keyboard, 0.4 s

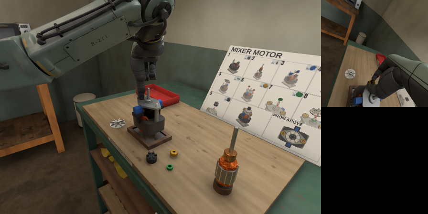R -55 193 509, 0 100 0, -16 0 99, 6, tips 22 38 149, 21 73 150, 8 54 76, -13 51 68. Camera 350, 1 43 90, 100 -2 0

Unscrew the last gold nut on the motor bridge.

> r1 s1 e24 z3 thumb 0 -3 0 index 0 3 0 middle 0 0 1
